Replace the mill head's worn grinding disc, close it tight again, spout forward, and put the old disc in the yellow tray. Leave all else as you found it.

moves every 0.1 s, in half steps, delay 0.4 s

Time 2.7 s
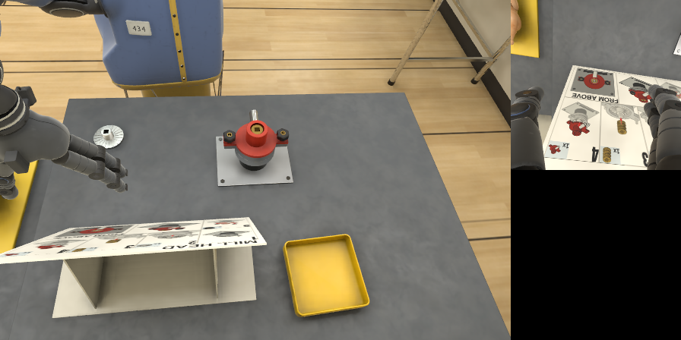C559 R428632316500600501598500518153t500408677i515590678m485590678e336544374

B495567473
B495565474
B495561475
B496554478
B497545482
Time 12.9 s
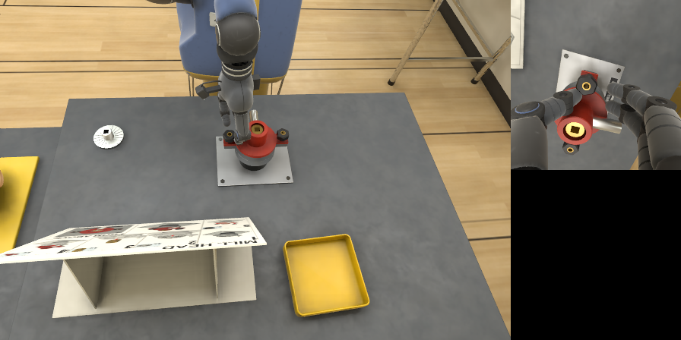C559 R500660373500600499470500595034t500470677i515526678m485527678e399534407

R450498490i500489498
R459498522m500494499
R477498551i500499500m500490499e467496522
R511498547e499492510
R540498525m500499500e530494492
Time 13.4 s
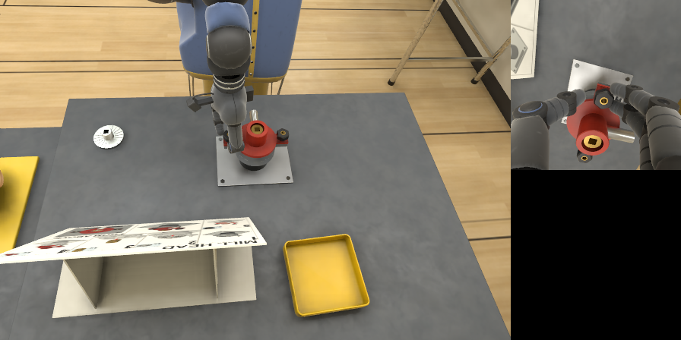C559 R494660365500600501470500595036t500473676i515529678m485534679e398535406

R557500522i500501500e541498483
R555500526t500510498e537498483
R542498496t500512497e533504481
R524498458t500510497e526510478
R496500449t500502499e501512486
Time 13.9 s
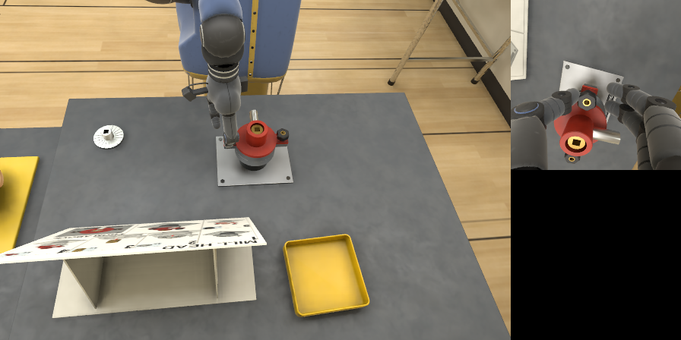C559 R496660372500600499471501596040t500463678i515526678m485526678e397534408

R469498467t500498501e475508501
R451498480t500497501i500492499e458508508
R450500490i500489498e456506512
R458500520e456502519
R476500549i500499500m500491498e464498521
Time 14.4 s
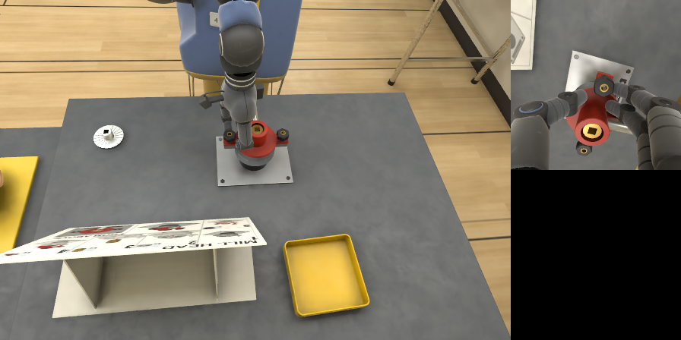C559 R500660366500600501470499595034t500475675i515535679m485526678e402535405

R509498548m500495499e495496508
R541496527m500499500e527496491
R559498521i500501500e541496483
R556500525t500510498e539498484
R542498496t500512498e533502481
